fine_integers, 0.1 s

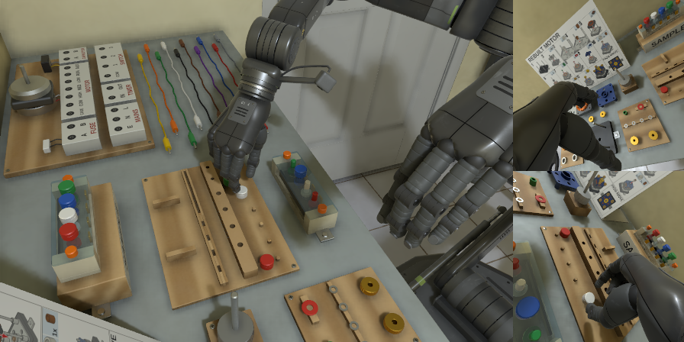R 581 -278 45, 4 2 -100, 88 48 5, 16, tips 15 25 124, 15 69 126, 7 43 74, -10 41 66, -22 39 59. L 531 12 240, 0 0 -100, -100 0 0, 96, tips 15 12 123, 21 -106 124, 4 -106 125, -13 -107 122, -28 -104 102. Camera 825 158 517, -39 -63 -67, -86 51 2
58134,-27817,4498,15920,26828,647,1587,1489,2516,12392,1513,6887,12555,671,4318,7442,-1023,4057,6551,-2173,3884,5938,53103,1178,24002,-22216,22211,44,9600,1503,1197,12309,2112,-10565,12424,395,-10618,12530,-1257,-10691,12154,-2816,-10437,10222

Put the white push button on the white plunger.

58248,-27909,3945,15778,26868,696,1601,1513,2523,12395,1493,6923,12564,665,4318,7451,-1026,4061,6568,-2086,3950,5959,53098,1168,23991,-22217,22217,62,9600,1503,1197,12309,2112,-10564,12424,395,-10618,12530,-1257,-10691,12154,-2816,-10437,10222
